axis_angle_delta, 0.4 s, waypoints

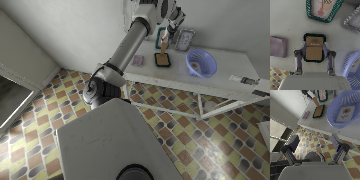R 679 34 249, -7 91 -42, 85 -17 -50, 96. L 714 551 164, 20 31 -93, 85 -53 0, 54. Camera 93 59 628, 26 42 -87, 85 -53 0

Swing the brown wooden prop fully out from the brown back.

right position: 0.0 0.0 0.0
left position: -0.1 -0.1 -0.1; rotation: 0.86 -0.51 -0.03 0.4; gripper: 7.4
